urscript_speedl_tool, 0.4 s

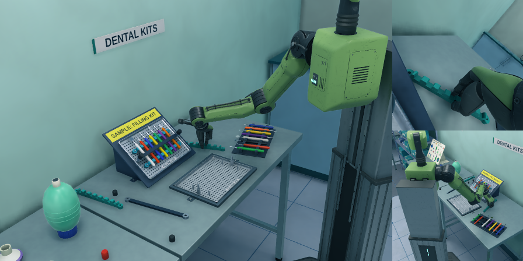R 1 901 1630, -1 100 -2, 34 2 94, 7, tips 15 33 124, 24 55 126, 6 56 124, -10 38 59. Base. Camera 917, -2 45 89, 100 4 0

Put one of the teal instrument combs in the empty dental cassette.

speedl(in_tool([-0.002, -0.002, -0.037, -0.03, 0.00, 0.00]), a=5)
rq_move(255)
set_thumb([0.000, 0.000, 0.000])
set_index([0.000, 0.000, 0.000])
set_middle([0.000, 0.000, 0.000])
set_ring([0.000, 0.000, 0.000])
set_base([0.000, 0.000, 0.000])
